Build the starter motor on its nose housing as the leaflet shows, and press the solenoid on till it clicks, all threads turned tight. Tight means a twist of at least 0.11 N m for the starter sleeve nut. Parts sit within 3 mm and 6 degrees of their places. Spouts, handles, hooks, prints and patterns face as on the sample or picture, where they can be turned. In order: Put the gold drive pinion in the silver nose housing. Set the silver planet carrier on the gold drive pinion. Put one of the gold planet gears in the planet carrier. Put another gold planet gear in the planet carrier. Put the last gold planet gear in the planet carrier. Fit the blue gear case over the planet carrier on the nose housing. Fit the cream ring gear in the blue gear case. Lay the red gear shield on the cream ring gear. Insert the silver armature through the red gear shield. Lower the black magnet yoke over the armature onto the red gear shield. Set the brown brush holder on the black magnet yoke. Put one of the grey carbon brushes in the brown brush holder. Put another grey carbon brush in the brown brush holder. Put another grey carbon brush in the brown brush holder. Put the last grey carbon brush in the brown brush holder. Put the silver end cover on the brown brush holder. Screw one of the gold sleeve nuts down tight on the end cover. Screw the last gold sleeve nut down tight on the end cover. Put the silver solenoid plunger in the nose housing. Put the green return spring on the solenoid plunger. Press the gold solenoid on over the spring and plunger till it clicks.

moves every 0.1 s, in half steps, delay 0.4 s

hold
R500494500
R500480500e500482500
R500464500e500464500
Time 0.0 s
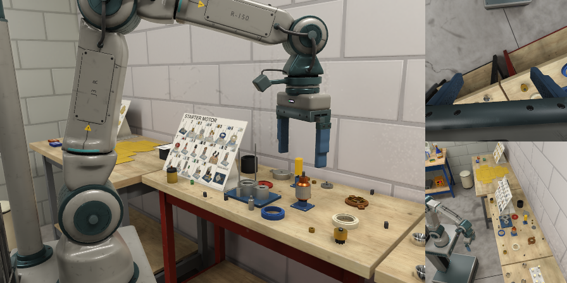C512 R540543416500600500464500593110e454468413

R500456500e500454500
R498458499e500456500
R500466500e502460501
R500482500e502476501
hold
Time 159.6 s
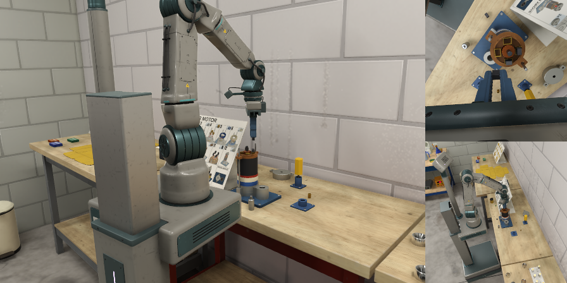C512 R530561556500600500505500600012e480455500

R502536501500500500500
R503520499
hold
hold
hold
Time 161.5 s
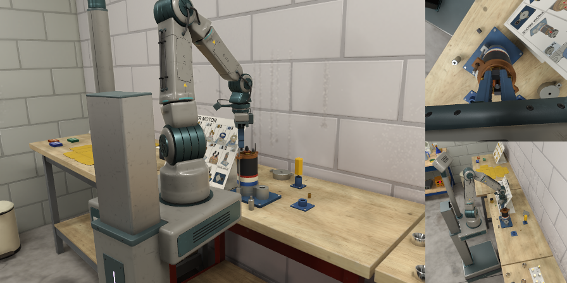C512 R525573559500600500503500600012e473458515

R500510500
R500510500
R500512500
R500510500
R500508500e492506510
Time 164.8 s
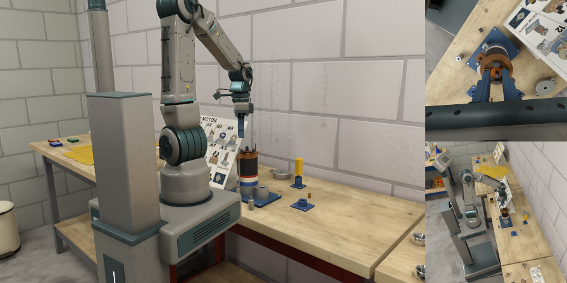C512 R525562559499600500503500600018e477456503

B460502458
R498498493 B453502451
B454502454
B463501463
B479500479
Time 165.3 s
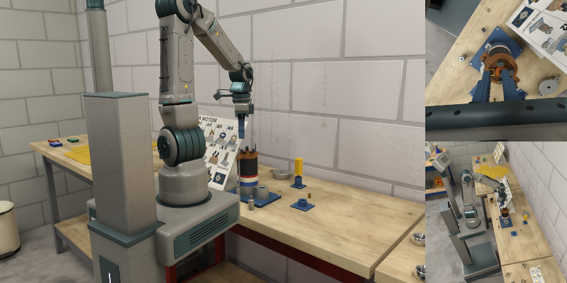C512 R525563552499600500508500600018e472456496

hold
R503502507
hold
hold
hold
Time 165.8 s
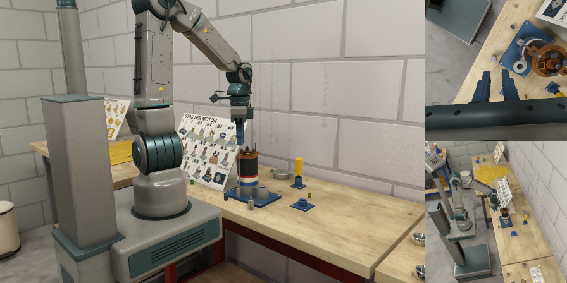C512 R521562529500600501521500598018e464456483

hold
E502500
E520500
E550500
E585500
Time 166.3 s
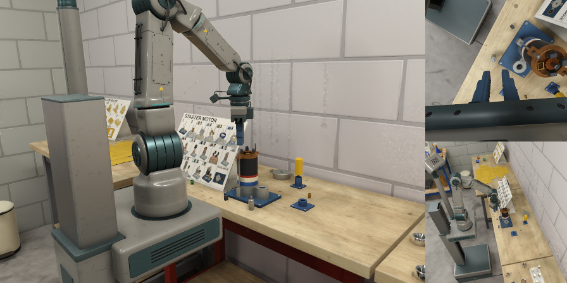C512 R521563530499600500521500598018e464456484

E612500
E623500
E616500
E592500
E556500
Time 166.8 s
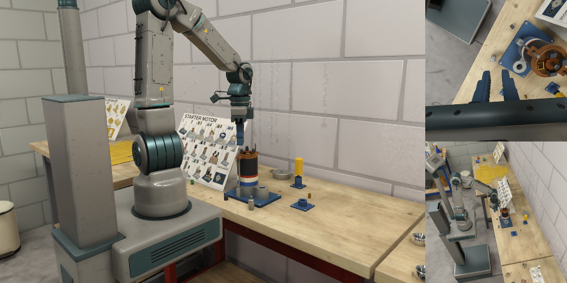C512 R521563530499600500521500598018e464456484

hold
hold
hold
hold
hold
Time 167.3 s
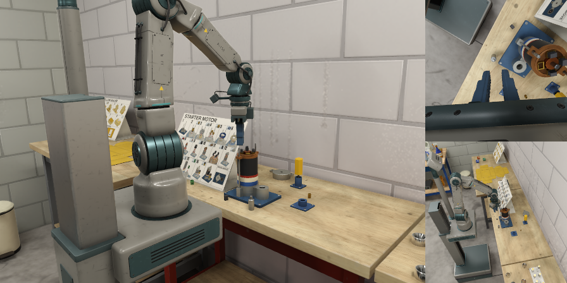C512 R521563530499600500521500598018e464456484

hold
R498504504500496500512
R493508508499492498500
R488516514499484496500
R485522520499476493500
R484530525499470493500
R482534529499466493500
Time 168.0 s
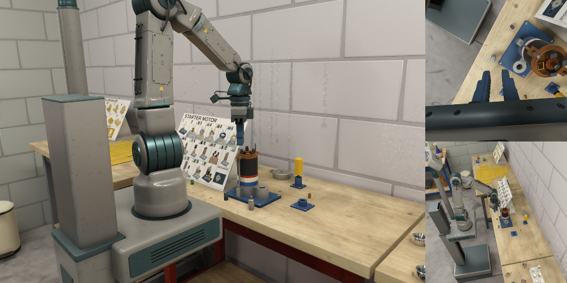C512 R521563531500600500519500598029e463456485

R481540531501464492500
R480542529501464492500
R480548529501466492500
R479556532501466492500
R481568533504466492500
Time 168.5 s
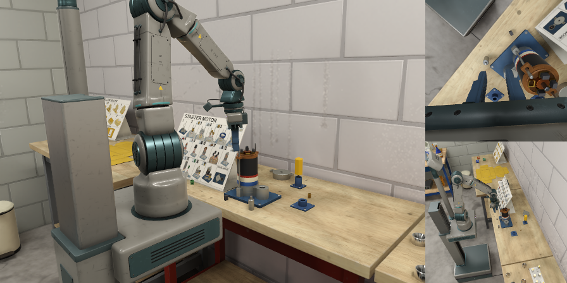C512 R516572538507600501491500600030e460458493

R482578529504468492500
R485586522503474495500
R487590516502480496500
R493578508
R497562502502496499500
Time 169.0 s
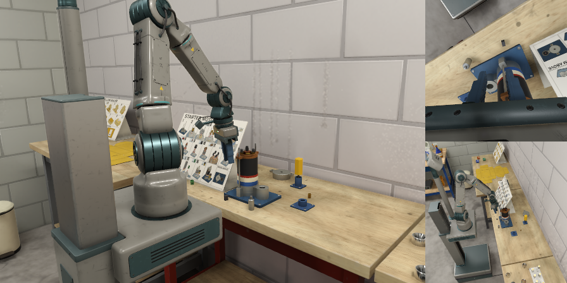C512 R511588546514599505461500592030e459463508

R498540501
R500524500
R500510500501500502500
hold
hold
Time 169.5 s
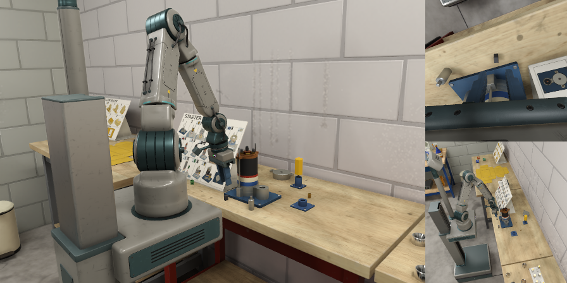C512 R509606548516598508452501588030e468470521

hold
R500506500
R502512499
R500522500
R500530500
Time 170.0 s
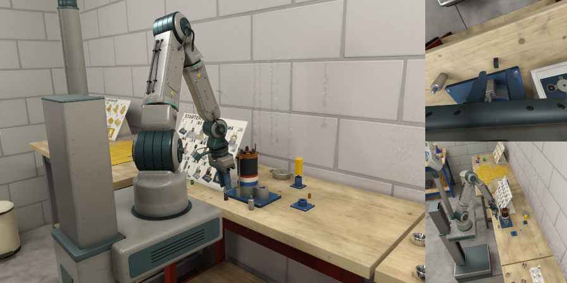C512 R509608548515599508452500588030e470471521

R500530500500502500500
R500524500
R498516501
R500512500
hold
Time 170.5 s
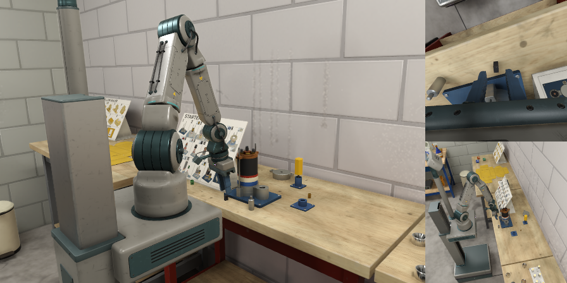C512 R510614548515599508453500588030e476474525

hold
hold
R500500500500500500470
hold
hold
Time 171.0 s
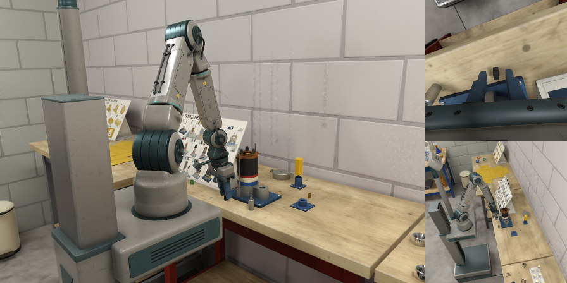C512 R510616548515599508453500588030e478476526

hold
hold
hold
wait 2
R499498498
R499488498
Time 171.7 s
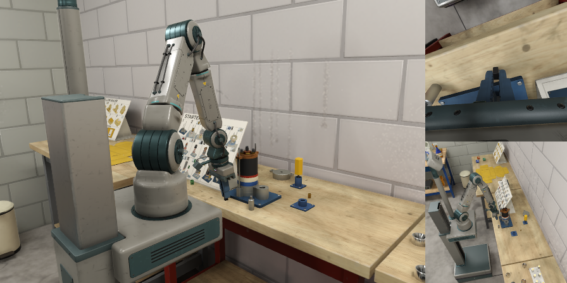C512 R510616549515599508453500588008e478476527

R500472500
R500448500
R500428500
R500408500e419460447
R501398502
R501394502
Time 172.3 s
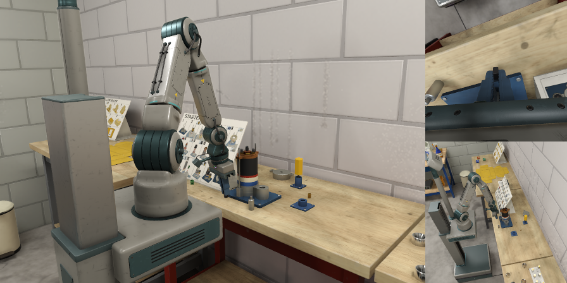C512 R510611548515599508453500588008e473472523

R503394500499500498500
R506394501499502498500
R510396503499506498500
R522402505500514500500
R532412508500522500500
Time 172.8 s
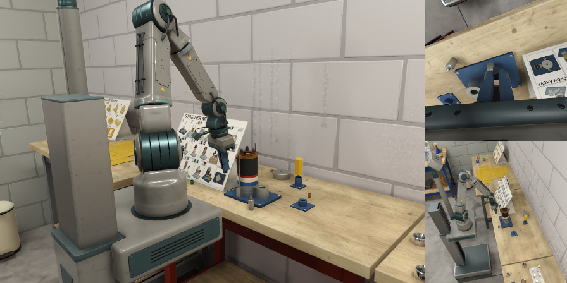C512 R509584548515599508453500588008e457461504

R542434510500530500500
R548458513499534498500
R552484514499536498500e472518568
R551504516500536500500e478526581
R548522513500534500500e489530583
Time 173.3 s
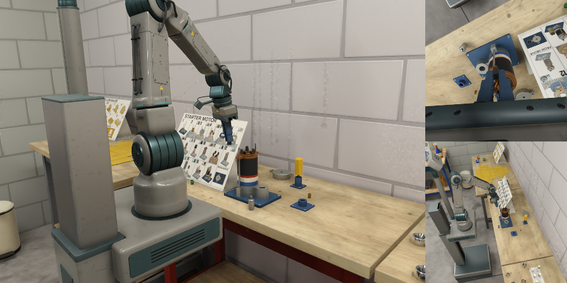C512 R516561549516599506467500594008e459457488

R543536509500530500500e500530577
R531546506500522500500e507526563
R518550503502512499500e509522549
R508540501502506499500
R502526499
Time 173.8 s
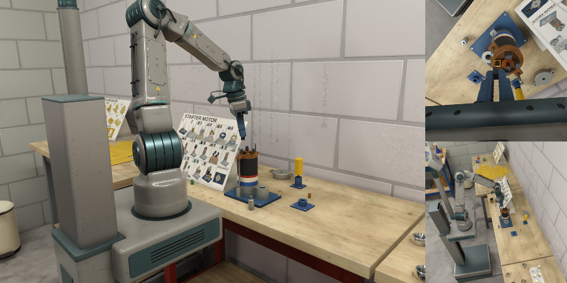C512 R529564553517599499500501600008e455463508

R500512500
hold
hold
hold
R499502498
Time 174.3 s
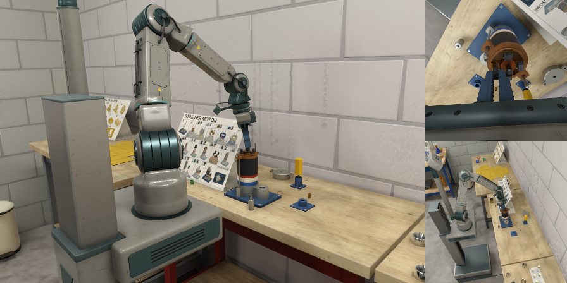C512 R531571553517599499504500600008e457467516

R499506498
R500510500500502500500
R500512500
R500512500
R500510500
R500510500
R500512500
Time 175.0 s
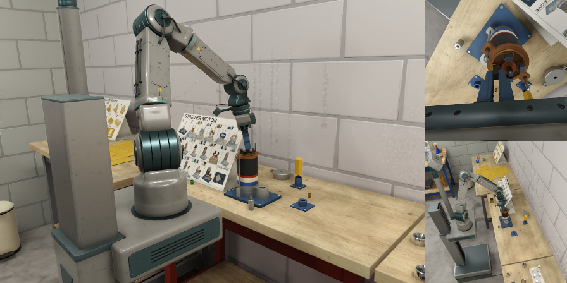C512 R531573553517599499505500600008e457468517

R500512500
hold
hold
R500500500
hold
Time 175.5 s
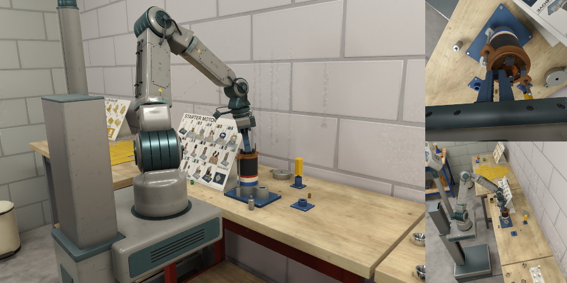C512 R531575553517599499505500600008e457468518

hold
hold
R500500500500500500510
R500500500500500500503
hold
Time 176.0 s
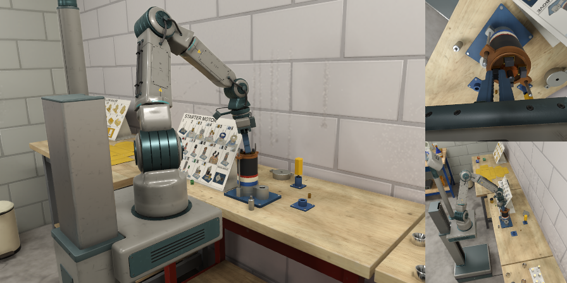C512 R531575553517599499505500600008e457468518

R501500502
hold
hold
hold
hold
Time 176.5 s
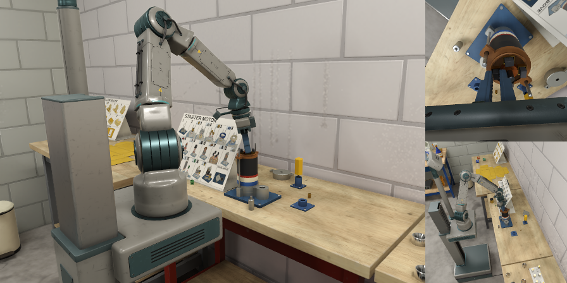C512 R531575554517599499505500600011e457468518

hold
R500490500
R500476500
R500452500
R505438506500502503500
R521444527500508503500
R540464547501514504500
R556490570501518507500
R566510580501522507500
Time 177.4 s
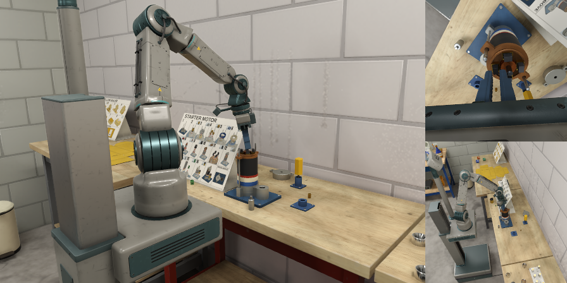C512 R531568554517599499505500600011e456466514

R570526585501524507500e559576594
R569534583503524508500e566580586
R568542582503522508500
R568548579505522506500
R564556577505522506500
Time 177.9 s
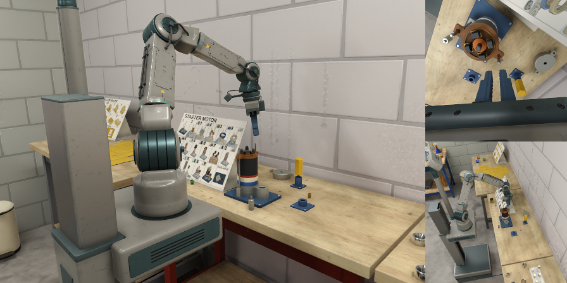C512 R544563569511599497520501598011e467478532

R561560574505522506500
R558570569504520505500
R554578564505518503500
R544588555505514503500
R535592544504512502500
